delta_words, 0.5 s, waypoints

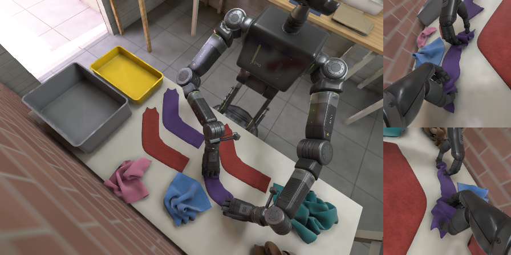R 158 876 205, 1 100 -1, 2 -1 -100, 42, tips 15 20 124, 20 77 126, 4 78 125, -12 79 121, -28 82 110. L 249 877 32, -1 100 1, 93 1 -35, 39, tips 15 -21 124, 21 -74 125, 4 -76 125, -12 -78 122, -27 -80 109. Base. Camera 892, 6 90 42, 100 -7 0

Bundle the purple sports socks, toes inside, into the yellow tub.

R down 2 near 7 tipaway 0 open 6t500498500i501501500m501501500r500497500l500496500 L left 8 down 1 away 3 tipaway 0 open 9t500503500i500494500m500496501r500501500l500501500 B500500500
